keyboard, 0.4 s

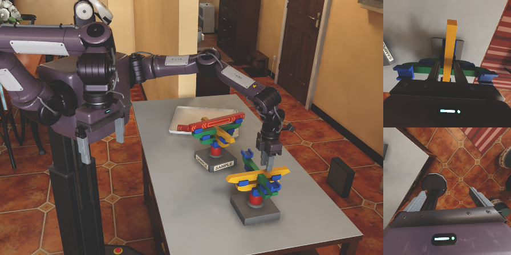R -208 482 805, 1 100 0, -53 1 -85, 110. L 300 769 1180, 1 100 -1, 29 -1 -96, 33. Base. Camera 977, 1 46 89, 100 -2 0

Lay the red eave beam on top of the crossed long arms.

L> d6 r32 w66 e2
